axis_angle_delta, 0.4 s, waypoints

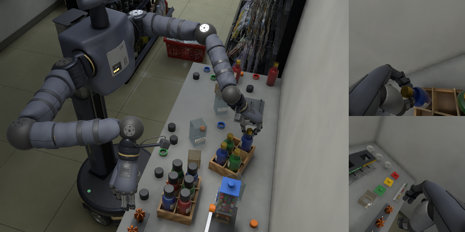R 511 -475 1090, 0 0 -100, 35 -94 0, 38, tips 15 20 125, 23 74 125, 6 74 125, -10 40 66, -22 39 60. L 712 92 957, 1 -1 -100, -88 -48 0, 18, tips 15 -28 124, 24 -61 126, 7 -62 125, -10 -43 56, -22 -42 51. Base. Camera 848 -854 1927, -33 63 -70, 87 48 2

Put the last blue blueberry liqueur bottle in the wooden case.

right position: 0.0 0.0 0.0; gripper: 3.8; thumb: 0.0 0.0 0.0; index: 0.0 0.0 0.0; middle: 0.0 0.0 0.0; ring: 0.0 0.0 0.0; little: 0.0 0.0 0.0
left position: 0.0 0.0 -1.1; rotation: -0.18 -0.98 0.04 0.1; gripper: 0.3; thumb: 0.3 -2.2 -0.7; index: -0.2 1.2 -0.4; middle: -0.1 1.0 -0.4; ring: 0.0 0.0 0.0; little: 0.1 0.1 0.1
base: 0.0 0.0 0.0
